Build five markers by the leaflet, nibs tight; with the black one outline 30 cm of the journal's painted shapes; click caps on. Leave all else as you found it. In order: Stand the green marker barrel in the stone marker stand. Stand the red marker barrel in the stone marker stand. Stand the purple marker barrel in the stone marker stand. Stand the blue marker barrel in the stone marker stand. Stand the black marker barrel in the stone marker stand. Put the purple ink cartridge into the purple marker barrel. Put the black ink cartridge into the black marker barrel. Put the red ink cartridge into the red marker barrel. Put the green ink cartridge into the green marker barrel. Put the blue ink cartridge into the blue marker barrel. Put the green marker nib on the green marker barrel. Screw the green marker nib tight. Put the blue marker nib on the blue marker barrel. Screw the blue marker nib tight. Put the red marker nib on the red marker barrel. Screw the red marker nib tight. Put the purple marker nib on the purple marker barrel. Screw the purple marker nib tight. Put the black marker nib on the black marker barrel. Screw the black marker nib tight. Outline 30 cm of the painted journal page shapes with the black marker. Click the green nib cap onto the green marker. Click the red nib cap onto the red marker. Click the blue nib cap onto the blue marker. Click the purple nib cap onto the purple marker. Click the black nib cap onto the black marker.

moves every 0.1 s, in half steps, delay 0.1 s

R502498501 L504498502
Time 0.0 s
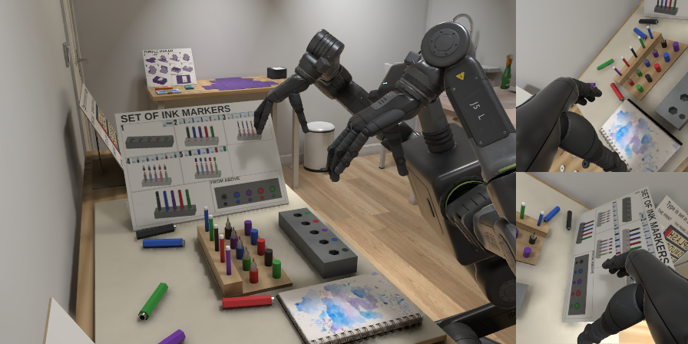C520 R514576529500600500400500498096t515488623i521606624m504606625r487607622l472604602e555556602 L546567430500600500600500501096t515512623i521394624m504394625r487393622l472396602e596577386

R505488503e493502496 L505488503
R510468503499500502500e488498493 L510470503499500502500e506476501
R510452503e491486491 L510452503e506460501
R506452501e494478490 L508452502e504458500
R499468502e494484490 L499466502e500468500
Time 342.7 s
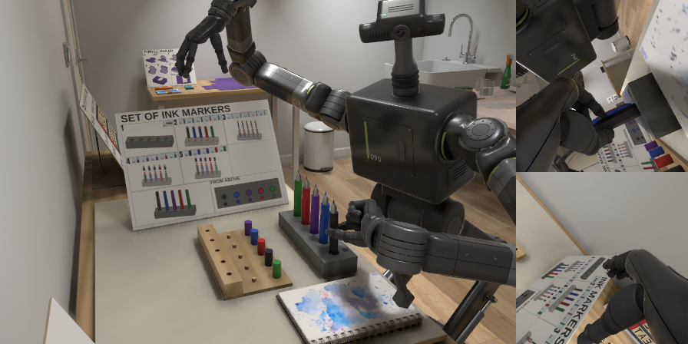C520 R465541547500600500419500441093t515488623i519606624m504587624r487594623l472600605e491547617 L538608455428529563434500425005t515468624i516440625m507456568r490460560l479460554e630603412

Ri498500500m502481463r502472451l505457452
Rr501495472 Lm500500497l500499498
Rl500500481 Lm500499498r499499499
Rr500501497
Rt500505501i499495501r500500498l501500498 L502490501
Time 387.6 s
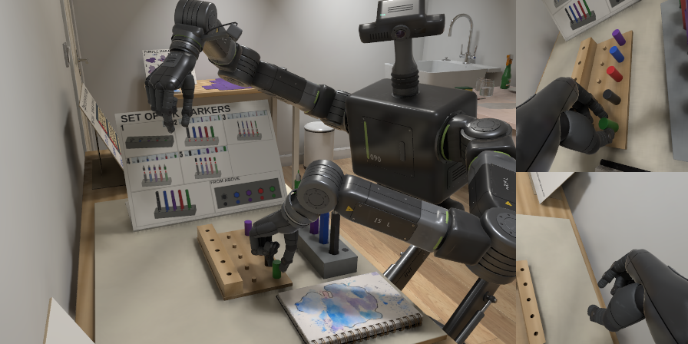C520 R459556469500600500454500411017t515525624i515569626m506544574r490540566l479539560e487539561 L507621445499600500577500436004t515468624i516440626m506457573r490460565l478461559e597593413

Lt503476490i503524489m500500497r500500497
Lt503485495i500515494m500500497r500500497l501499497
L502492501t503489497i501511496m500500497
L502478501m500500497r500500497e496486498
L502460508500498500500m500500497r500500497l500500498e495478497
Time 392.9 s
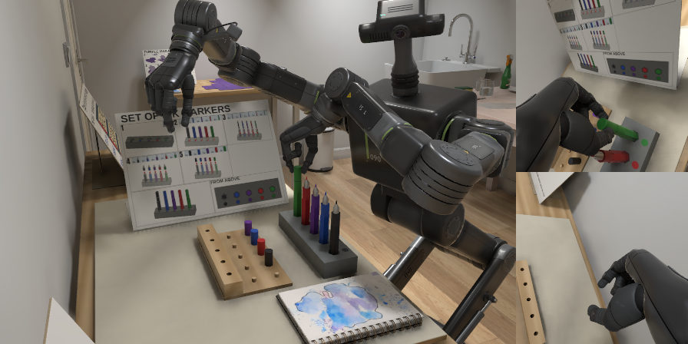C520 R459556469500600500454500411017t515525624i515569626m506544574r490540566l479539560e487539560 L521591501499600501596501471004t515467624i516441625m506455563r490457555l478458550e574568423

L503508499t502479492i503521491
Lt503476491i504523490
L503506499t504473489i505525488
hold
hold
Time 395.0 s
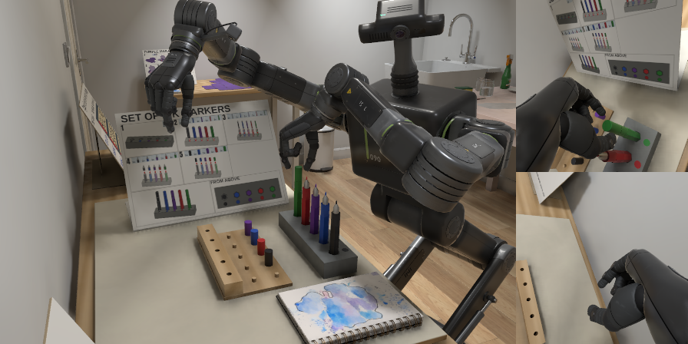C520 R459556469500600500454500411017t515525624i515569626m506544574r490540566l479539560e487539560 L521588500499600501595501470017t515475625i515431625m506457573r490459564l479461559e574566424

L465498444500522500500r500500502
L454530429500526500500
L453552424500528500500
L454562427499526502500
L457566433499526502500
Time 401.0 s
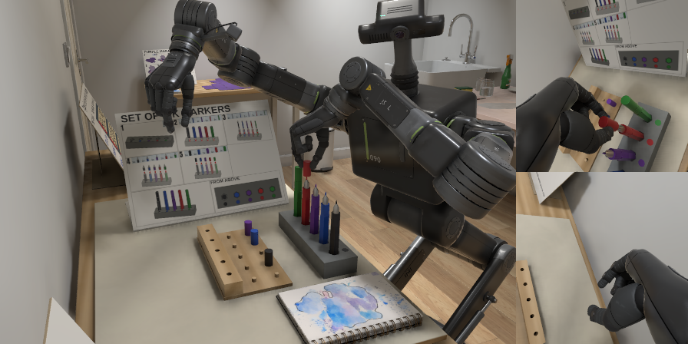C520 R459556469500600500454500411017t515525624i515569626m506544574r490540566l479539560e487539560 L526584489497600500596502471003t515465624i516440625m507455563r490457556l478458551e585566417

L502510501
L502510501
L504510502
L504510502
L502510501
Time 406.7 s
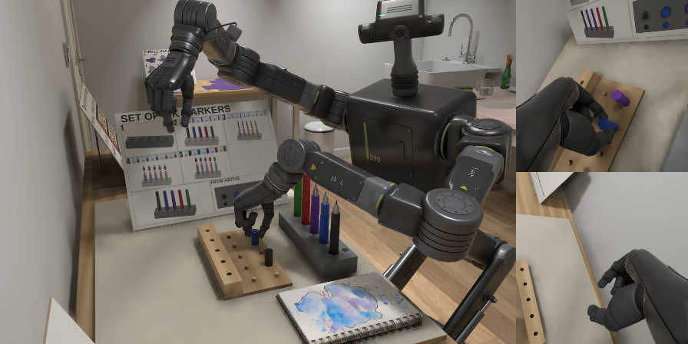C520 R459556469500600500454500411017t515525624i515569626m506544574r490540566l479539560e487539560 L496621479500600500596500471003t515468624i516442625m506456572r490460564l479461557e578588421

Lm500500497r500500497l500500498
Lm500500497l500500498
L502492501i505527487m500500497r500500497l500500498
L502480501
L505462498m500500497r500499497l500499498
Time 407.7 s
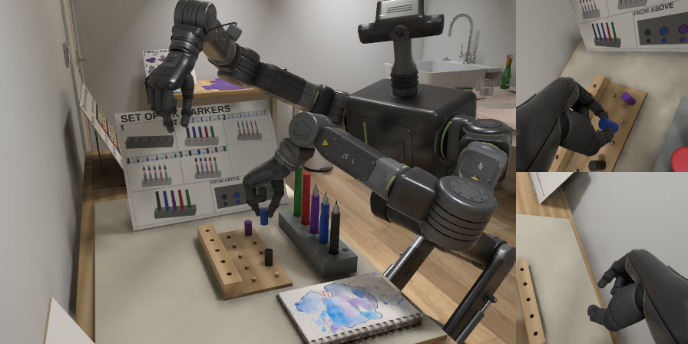C520 R459556469500600500454500411017t515525624i515569626m506544574r490540566l479539560e487539561 L503606476499600500596501471003t515467624i516442625m507456564r490459557l478459552e581581419

L576422478m500499499r499499499l500499499
L578426474
L578430474
L579434477
L573446479
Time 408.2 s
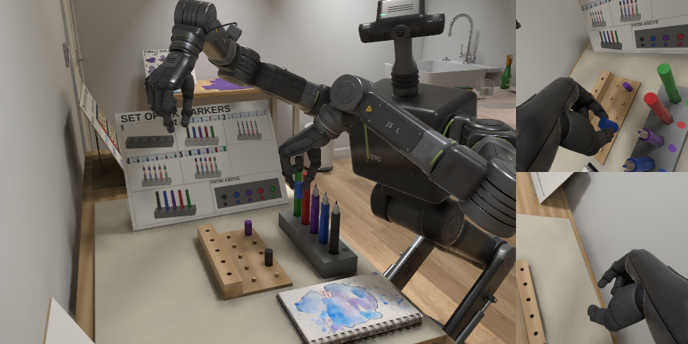C520 R459556469500600500454500411017t515525624i515569626m506544574r490540566l479539560e487539561 L522588470499600500596501471004t515467624i516442625m507455562r490458556l478458551e594572412

L565464481
L546486487
L526504494
L510512499
L502508501
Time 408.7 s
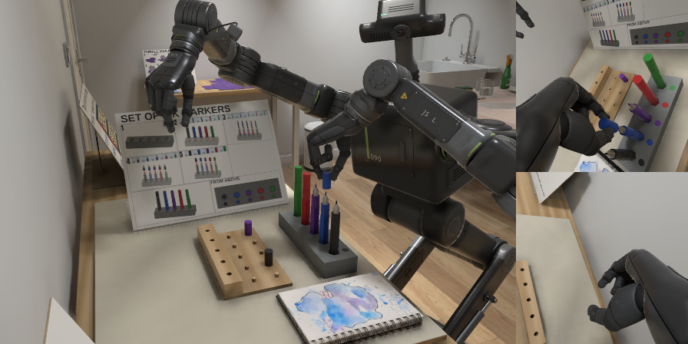C520 R459556469500600500454500411017t515525624i515569626m506544574r490540566l479539560e487539560 L534583467499600500596501471004t515467624i516442625m507455562r490458556l478458551e605570409

hold
hold
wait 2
L501500503502500501500
L500504504
L501508503501498503500
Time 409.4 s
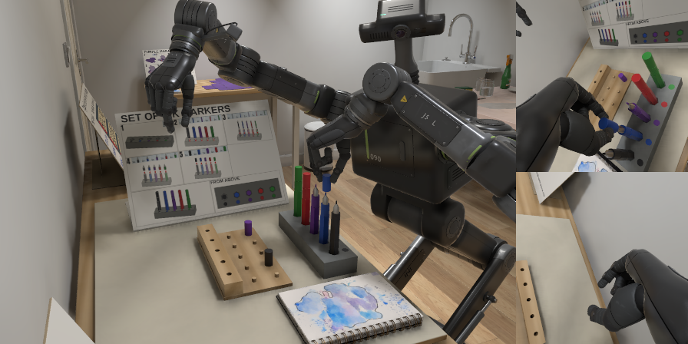C520 R459556469500600500454500411017t515525624i515569626m506544574r490540566l479539560e487539560 L533584467499600501596501471004t515467624i516442625m507455562r490458556l478458551e606570409

L501508503
L502510501500500500500
L501510503
L501510503
L501508503
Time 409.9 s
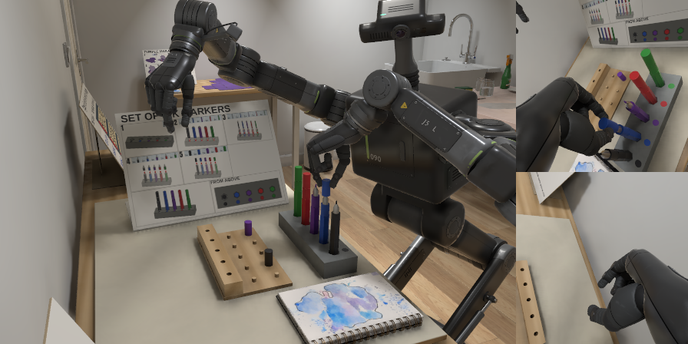C520 R459556469500600500454500411017t515525624i515569626m506544574r490540566l479539560e487539560 L533587467499600501596501471004t515467624i516442625m507455562r490458556l478458551e606572408

L502510501
L502510501
L502510501
L501508503
L501508503
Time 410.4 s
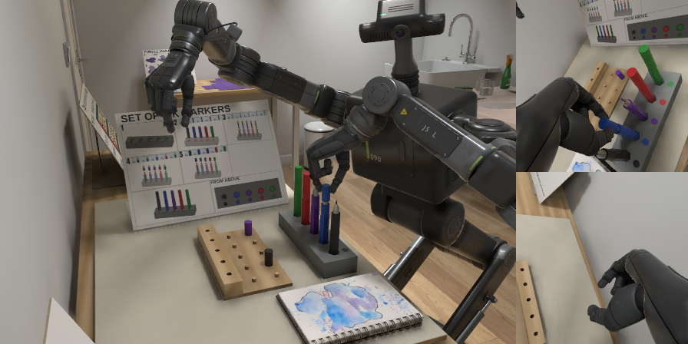C520 R459556469500600500454500411017t515525624i515569626m506544574r490540566l479539560e487539560 L533590467499600501596501471004t515467623i516442625m507455562r490458556l478458551e607574408

L501508503
L502508501
L502506501
L502508501
L502510501
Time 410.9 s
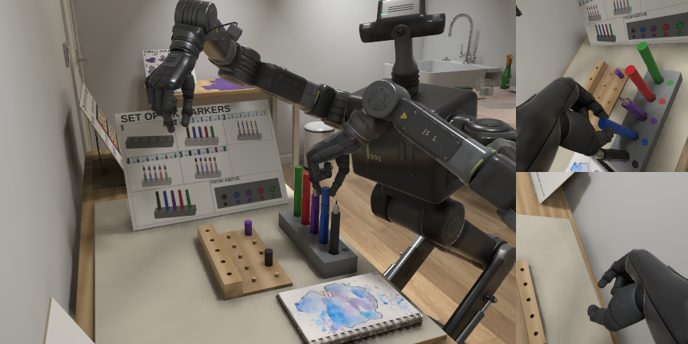C520 R459556469500600500454500411017t515525624i515569626m506544574r490540566l479539560e487539560 L533591467499600501596502471003t515467623i516441625m507455562r490458556l478458551e608575408

L502510501
L502512501
hold
hold
L502506501t503480492i503521491r500499500
L502502501t501493498i501507498
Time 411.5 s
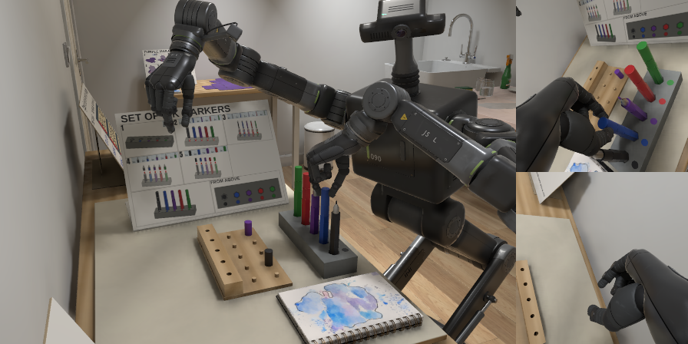C520 R459556469500600500454500411017t515525624i515569626m506544574r490540566l479539560e487539560 L533592467498600501596502471003t515467623i516441625m507455562r490458556l478458551e608575408

Lt500501500i501500500r500501500
Lt500501500i500499500r500501500
Lt500501500i500498500
Lt500501500i500498500
Lt500505500i500494500m500500502r500500501l500501501
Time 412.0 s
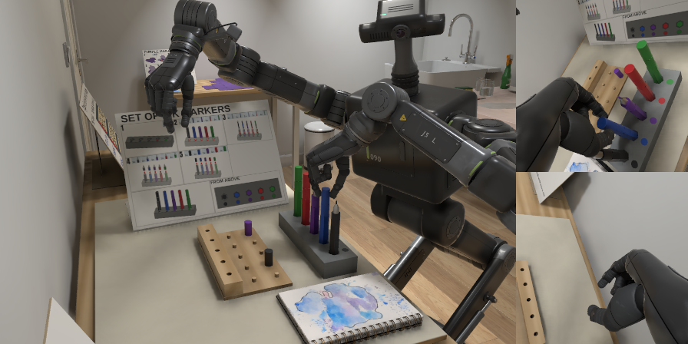C520 R459556469500600500454500411017t515525624i515569626m506544574r490540566l479539560e487539560 L533592467499600501596501471007t515469624i516439625m507455562r490459556l478458550e608576408

Lt500508501i499492500r500501504l500501503
Lt500506501m500501507r500499505l501503504
L502496501m500500506r500501506l501502505
L502486501m499500506l501501503e501488498
L501472503t500499500m500500502r500502504
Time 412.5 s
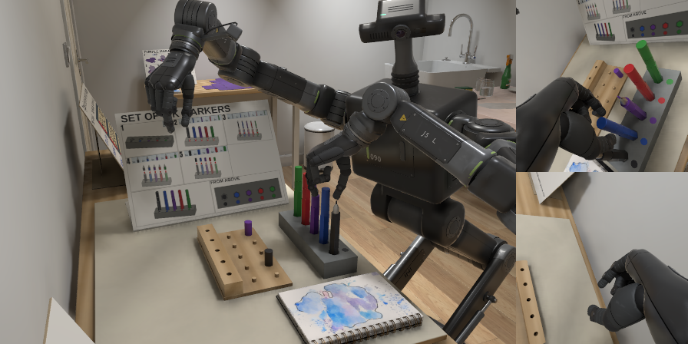C520 R459556469500600500454500411017t515525624i515569626m506544574r490540566l479539560e487539560 L533592467499600501596501471018t515476624i515431625m507456568r490459561l478461555e608575408

L488462509m500500502r500500502l500500502
L472456519m500500502r500500502
L448478533
L426510544m500500502r500500501l501500502
L413538550r500500501
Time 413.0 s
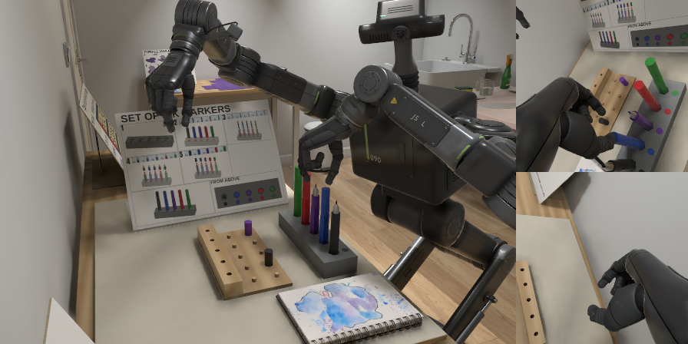C520 R460555469500600500454500411017t515525624i515569626m506544574r490540566l479539560e487539560 L528585470499600501596501471017t515476624i515430625m506456572r490460565l478461558e600570410

L413552550
L418560549m500501501l500500501
L422564546499500502500
L426568544e439528540
L429568541e447528539
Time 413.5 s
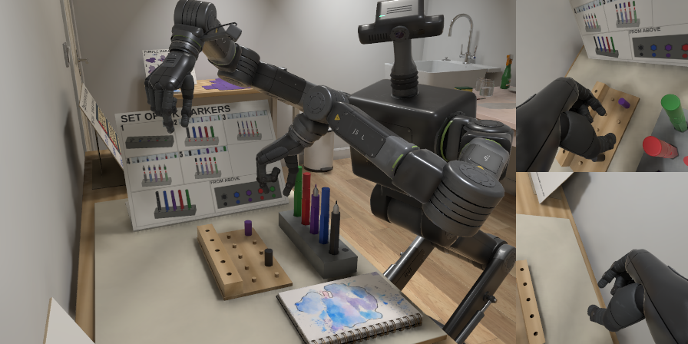C520 R459556469500600500454500411017t515525624i515569626m506544574r490540566l479539560e487539560 L506598482500600501596500471017t515475624i515430625m507456574r490460566l479461560e580575419

L441566534499500502500
L456558526
L473546515
L488534509
L496518503
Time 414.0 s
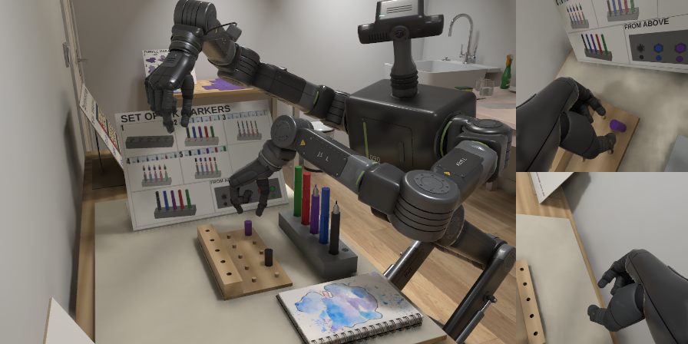C520 R459556469500600500454500411017t515525624i515569626m506544574r490540566l479539560e487539560 L493614489500600500596500471017t515475624i515430625m507457574r490460566l479461560e570582427

L502506501
hold
hold
hold
L503510499
L503522499498500499500t500497500i500503500
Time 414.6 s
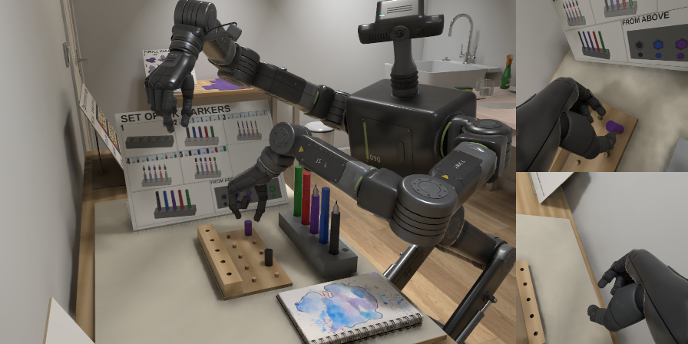C520 R459556469500600500454500411017t515525624i515569626m506544574r490540566l479539560e487539561 L492616490499600500596501471017t515475624i515430625m507457574r490460566l479461560e570584427

L503526499t500491500i500509500
L502520501t500488500i501512500
L502512501t500496499i500504499
Lt501487496i502512496m500500498r500499498l500500498
Lt503477491i504521491m500500497r500500497l501500497
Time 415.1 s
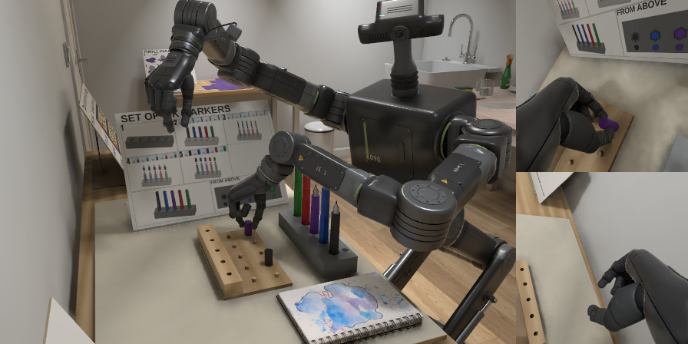C520 R459556469500600500454500411017t515525624i515569626m506544574r490540566l479539560e487539560 L492621490500600500596500471005t515468624i515438625m507457574r490460566l479461560e570586427

Lt504471488i505527488
Lm500500497r500500497l501499497
Lm500500497r500500497
Lm500500497l500500498
L502492501m500500497r500500497l500500498
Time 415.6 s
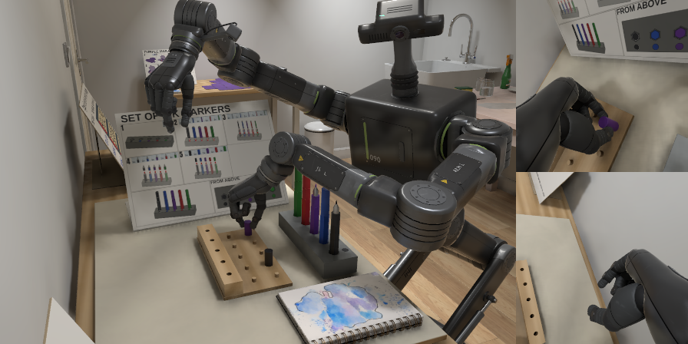C520 R459556469500600500454500411017t515525624i515569626m506544574r490540566l479539560e487539560 L492621490500600500596500471002t515465624i516440625m507456569r490460561l479460555e570587427

L503480499
L505462498m500500497r500499497l500499498
L515446497
L530432491m500500497r500499498l500499498
L549424486e524458477
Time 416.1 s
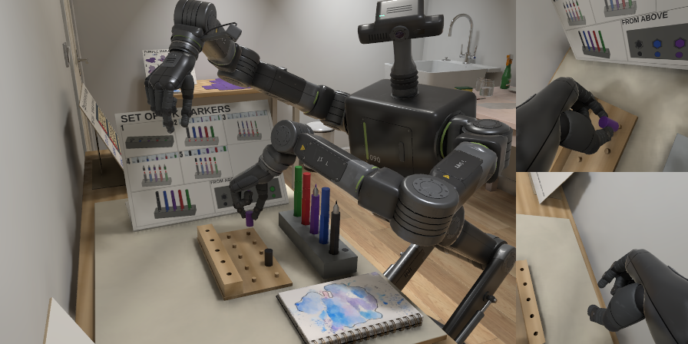C520 R459556469500600500454500411017t515525624i515569626m506544574r490540566l479539560e487539560 L494614489500600500596500471002t515465624i516440625m507456565r490459558l479460553e570583427

L563422480e538454468
L572420478501500498500m500499499r499499499l500499499
L574422477
L579424477
L580430475r500498499
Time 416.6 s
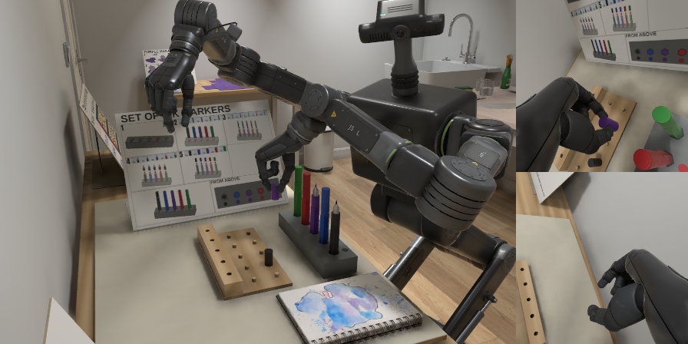C520 R459556469500600500454500411017t515525624i515569626m506544574r490540566l479539560e487539561 L510594484500600500596500471002t515465624i516440625m507456563r490458556l478458551e579573420

L579436477
L573448479
L565462481
L548484488
L526504494
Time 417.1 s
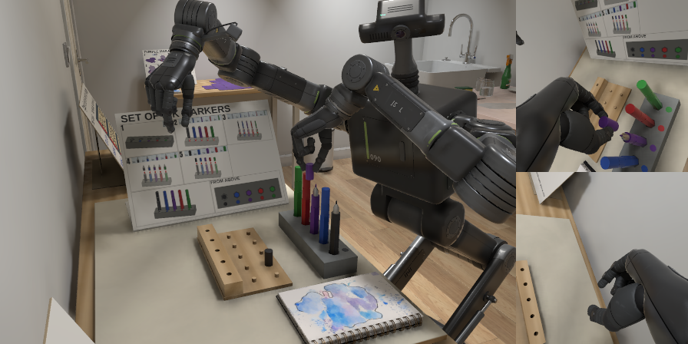C520 R459556469500600500454500411017t515525624i515569626m506544574r490540566l479539560e487539561 L528582478500600500596500471002t515465624i516440625m507455563r490457556l478458551e592567413

L510514499
hold
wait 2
L502498501
L502500501501500503500
L501502498502500505500
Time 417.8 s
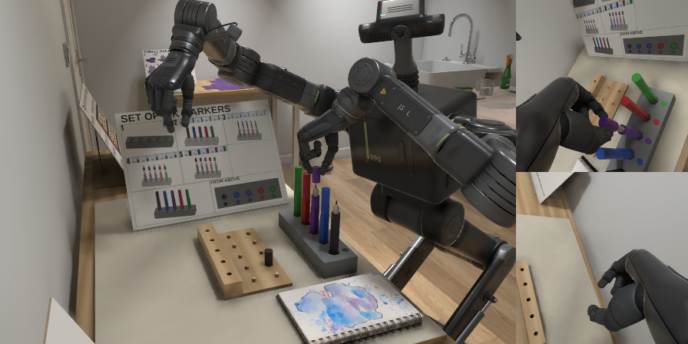C520 R459556469500600500454500411017t515525624i515569626m506544574r490540566l479539560e487539560 L530584478501600500596500471002t515465624i516440625m507455563r490457556l478458551e594568412

L503504499t505473488
L502508501
L502510501
L502510501
L502510501
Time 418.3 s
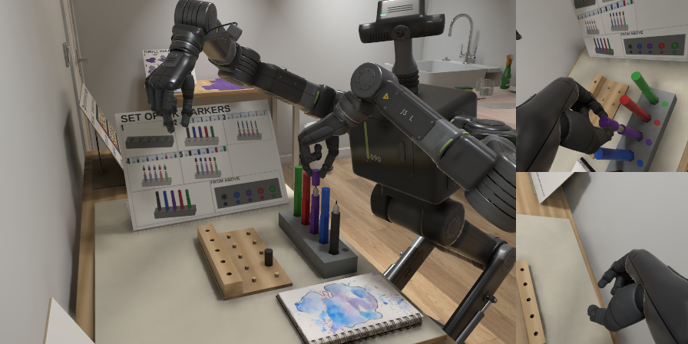C520 R459556469500600500454500411017t515525624i515569626m506544574r490540566l479539560e487539560 L530586477498600501596502471002t516465624i516440625m507455563r490457556l478458551e596570411

L501510503
L501510503
L501508503
L502508501
L502510501
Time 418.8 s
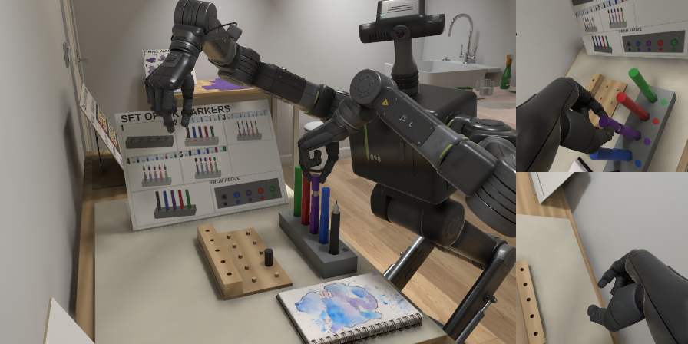C520 R459556469500600500454500411017t515525624i515569626m506544574r490540566l479539560e487539560 L530589478498600501596502471002t516465624i516440625m507455563r490457556l478458551e596571411

L502510501
L502510501
L502508501
L501506503
L501506503t503474489
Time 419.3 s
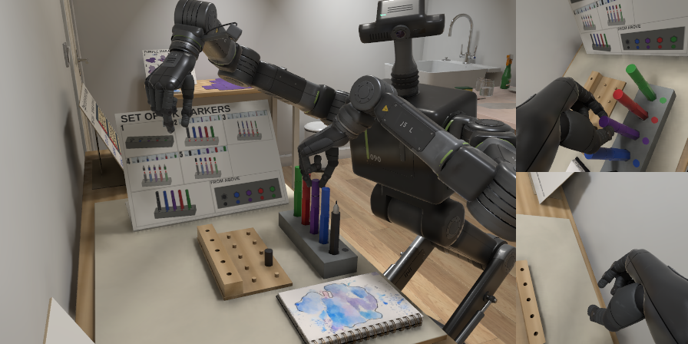C520 R459556469500600500454500411017t515525624i515569626m506544574r490540566l479539560e487539560 L530591477498600501596502471002t517465624i516439625m507455563r490457556l478458551e597573411

L502508501
L502510501
L502512501
hold
hold
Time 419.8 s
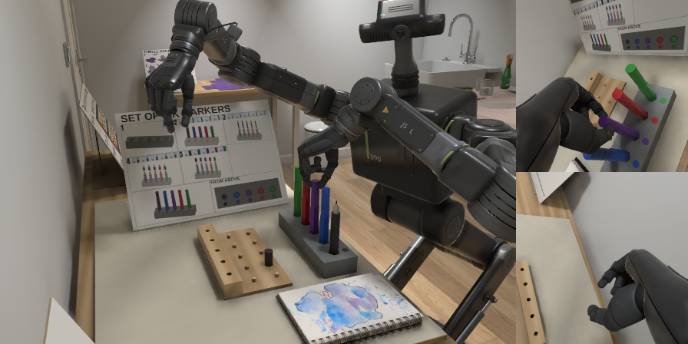C520 R459556469500600500454500411017t515525624i515569626m506544574r490540566l479539560e487539560 L529592478497600501596503471002t516465624i516439625m507455563r490457556l478458551e597574411

L504506502t501480493i503521492
L502502501t500493498i501507498
L502502501t500501500i501500500
Li500499500
L504502502500500500500t500502500i500498500
Lt500502500i500498500
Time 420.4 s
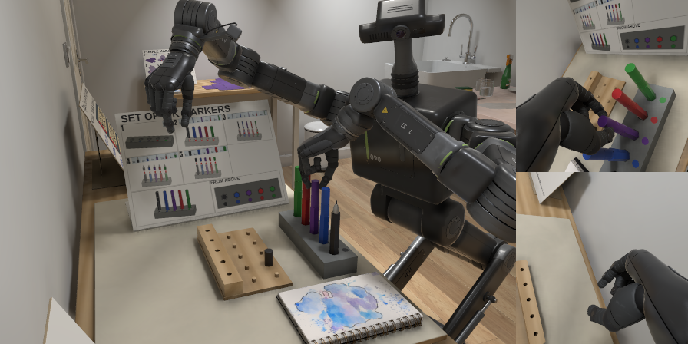C520 R459556469500600500454500411017t515525624i515569626m506544574r490540566l479539560e487539560 L530592478498600501596502471005t516467624i516437625m507455563r490457556l478458551e597574411

L502498501t500507500i500494500m500500502r500501501l500501501
Lt500508500i500493500m500501506r500501502
Lt499506500i499496500r500502506l501502505
Lm499500506r500501504l501501504
L502490501m499500506r500502507l501501506
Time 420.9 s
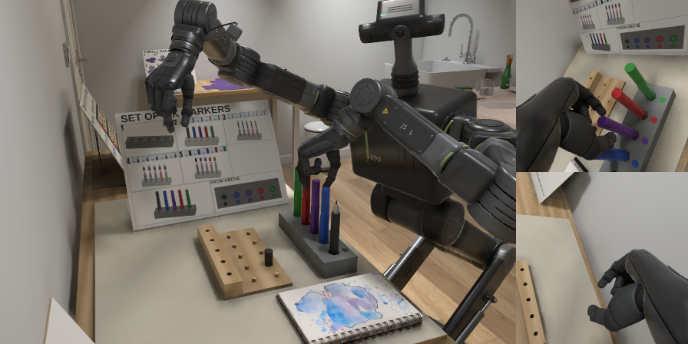C520 R459556469500600500454500411017t515525624i515569626m506544574r490540566l479539560e487539560 L530592477498600501596502471016t516475624i515431625m507456568r490458560l478460554e597574411

L502476501
L492466493m500500502l500501504
L474462481m500500502r500500502l500500502e495480502
L454480463m500500501l500500501
L433508447
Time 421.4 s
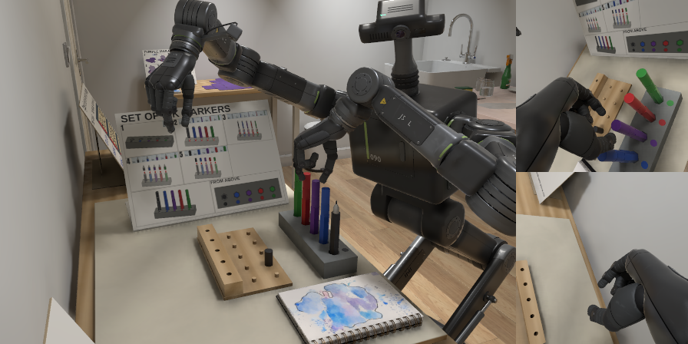C520 R459556469500600500454500411017t515525624i515569626m506544574r490540566l479539560e487539560 L526586475498600501596502471016t515475624i515431625m506457573r490460565l478461559e596571411

L425538438499500497500
L425558438
L435572448
L446584457
L461586467497500501500
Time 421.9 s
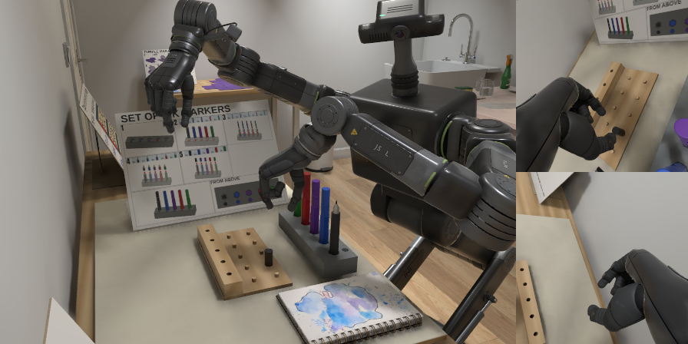C520 R459556469500600500454500411017t515525624i515569626m506544574r490540566l479539560e487539560 L508599460500600501596500471016t515475624i515431625m506457574r490460566l478461560e593578412

L477580480e504536502
L489564492
L496544498500498500500
L500526500
hold
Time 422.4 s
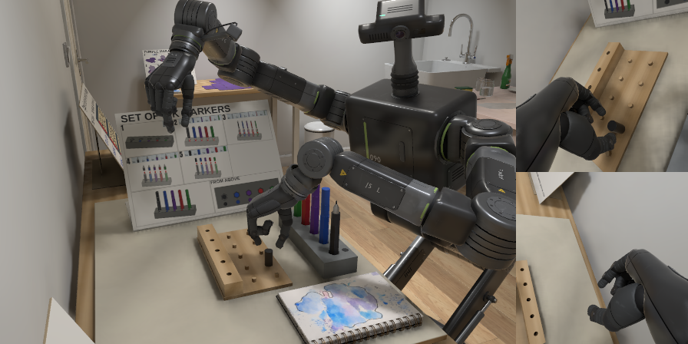C520 R459556469500600500454500411017t515525624i515569626m506544574r490540566l479539560e487539561 L504616456500600500596500471016t515475624i515431625m506457574r490460566l478461560e593586413

hold
hold
L502510501
L501520503499502502500t500499500i500502500
L501524503t500493500i500508500
L502518501t500489500i501511500
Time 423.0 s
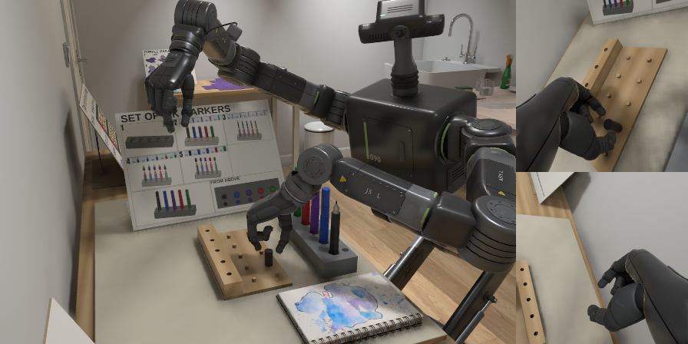C520 R459556469500600500454500411017t515525624i515569626m506544574r490540566l479539560e487539561 L504619456500600500596500471016t515475624i515431625m506457574r490460566l478461560e594589413

L502510501i501511500
Lt500497500i501505500
Lt501497499i501506498
Lt502486495i503516494m500500498r500500498l501500498
Lt503475490i504525488m500500497r500500497
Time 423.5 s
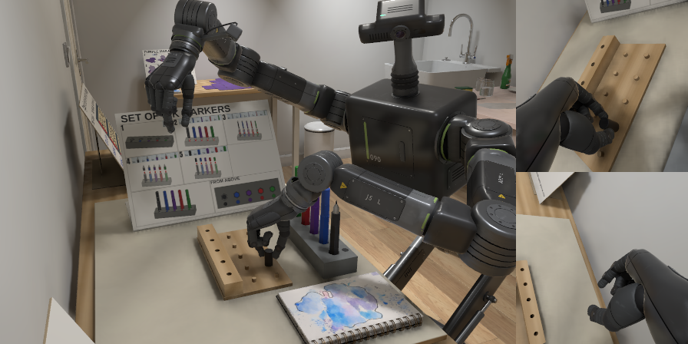C520 R459556469500600500454500411017t515525624i515569626m506544574r490540566l479539560e487539560 L503621456499600500596501471005t515468624i516440626m506457574r490460566l478461560e594590413

Lt503473488i505526487m500500497l501500497
Lt503472488i504528486m500500497r500500497
Li504527487m500500497r500500497l501500497
Lm500500497
L502492501m500500497r500500497l500500498
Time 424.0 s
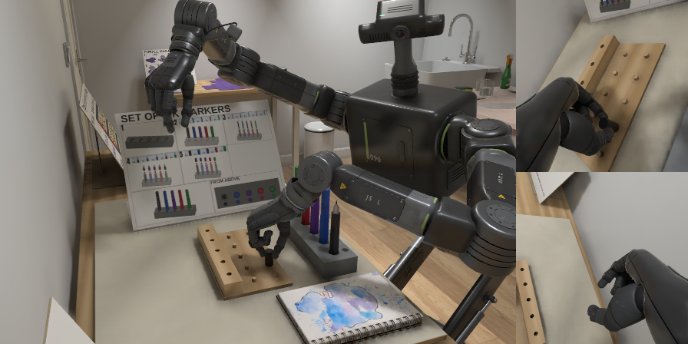C520 R459556469500600500454500411017t515525624i515569626m506544574r490540566l479539560e487539560 L503621456499600500596501471003t515467624i516441625m506456570r490460562l479461556e594590413

L502478501m500500497l500500498
L508456502
L517436502m500500497r500499498l500499498
L536422501
L555412500
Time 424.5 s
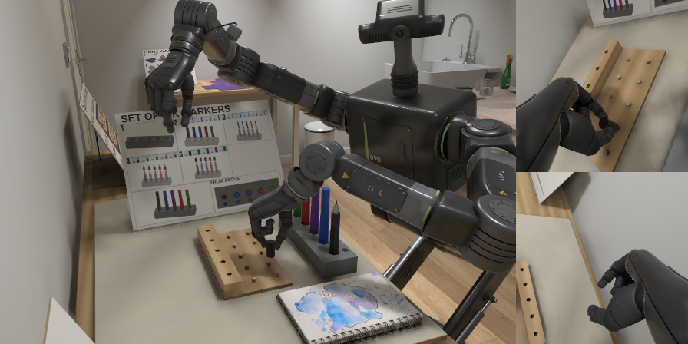C520 R459556469500600500454500411017t515525624i515569626m506544574r490540566l479539560e487539560 L505614456499600500596501471003t515467624i516441625m506456566r490460559l479460553e594587413

L569410499m500499498r499499499l500499499e539452483
L578408499501498498500
L581414501
L583418502t504472488r500499499l500499499
L580430500
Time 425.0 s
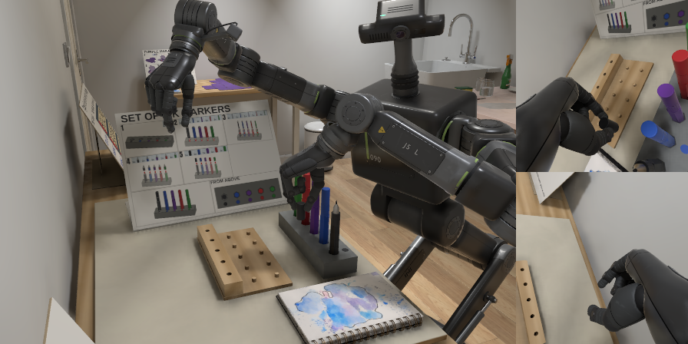C520 R459556469500600500454500411017t515525624i515569626m506544574r490540566l479539560e487539561 L522593456499600500596501472003t515467624i516441625m506455563r490459557l478459552e604576409

L573444499
L555472500
L533500502
L512514502
hold
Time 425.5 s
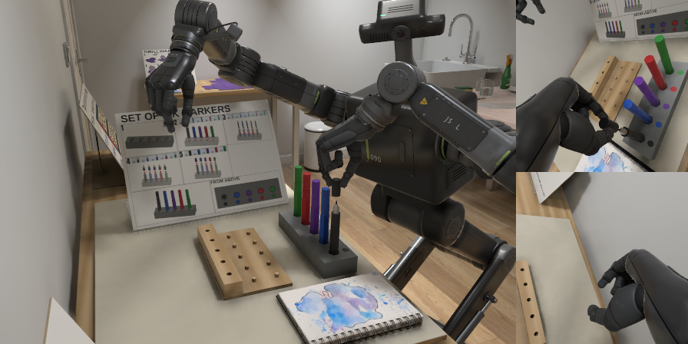C520 R460556469500600500454500411017t515525624i515569626m506544574r490540566l479539560e487539560 L537582456500600500596500472003t515467624i516441625m506455563r490458556l478458551e615572407

hold
L501498503498500499500
hold
hold
hold
